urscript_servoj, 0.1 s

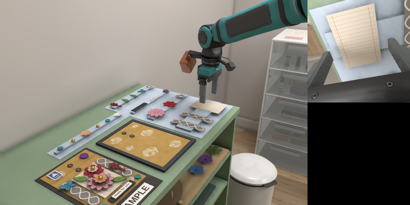R joints 38 -1 113 0 67 -27, 506 -347 49, 0 0 -100, 19 98 0, 95. Camera 290 671 494, 36 -83 -42, -92 -39 -2
servoj([0.6638, -0.0100, 1.9774, 0.0058, 1.1721, -0.4703])
rq_move(35)

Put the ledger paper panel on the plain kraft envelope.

servoj([0.6646, 0.0003, 1.9991, 0.0055, 1.1410, -0.4718])
